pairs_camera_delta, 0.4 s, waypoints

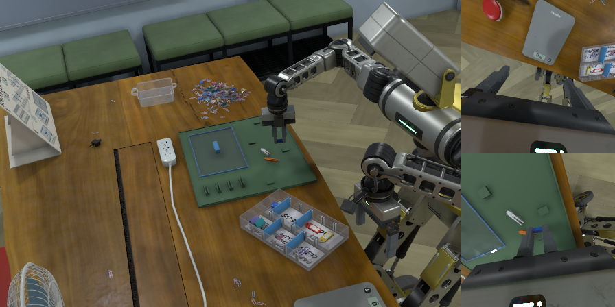R 170 -50 2067, 11 81 58, 99 -9 -6, 18. L 325 185 1348, 10 81 57, -37 -50 78, 110. Base. Camera 1238, -10 -81 -57

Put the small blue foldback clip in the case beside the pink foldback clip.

R: position x=-5 y=+80 z=-127 rotation rx=-1.9 ry=-12.1 rz=-8.7 grip=-18 | L: position x=+0 y=+1 z=+0 | base forward=+0 left=+0 turn_left=+0.0
